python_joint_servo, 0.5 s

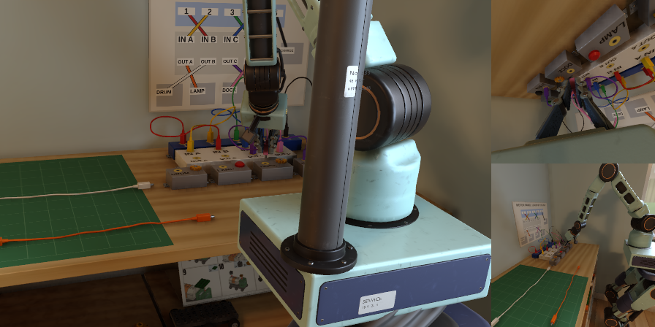R joints -23 38 -28 123 27 -15 9, 590 -100 83, 58 -34 -74, 51 86 0, 12. Torso joints 350. Base. Camera -597 453 501, 87 -37 -34, -37 -93 6
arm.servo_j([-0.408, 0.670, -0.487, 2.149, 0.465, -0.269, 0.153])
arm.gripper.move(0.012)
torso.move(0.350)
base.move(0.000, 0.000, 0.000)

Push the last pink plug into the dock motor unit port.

arm.servo_j([-0.391, 0.692, -0.464, 2.150, 0.458, -0.295, 0.167])
arm.gripper.move(0.006)
